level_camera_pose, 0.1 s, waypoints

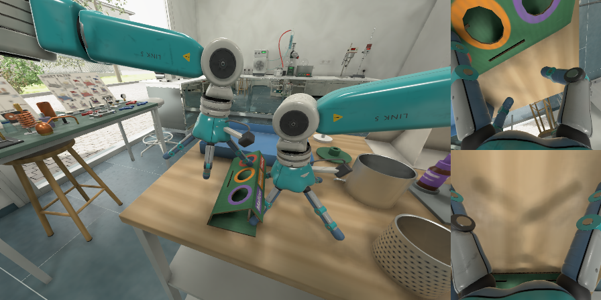R 151 290 242, 14 99 -4, -87 11 -48, 126, tips 0 -105 99, 104 0 100, 0 105 98, -105 0 99. L -43 211 296, -17 99 -2, 4 -1 -100, 66, tips 0 40 120, 101 0 103, 0 -40 120, -95 0 110. Base. Head 13 30. Camera 288, 0 50 87, 100 0 0
R538573311514599496413511452126t500500500i500500500m500500500r500500500 L489553324483599498504499400066t500500500i500500500m500500500r500500500 B500500500 E500500

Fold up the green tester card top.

R538575310520598494414515452126i501500499m500500499r498500498 L488554324481598498505499400067t500499500i503500494r499500499 E503500
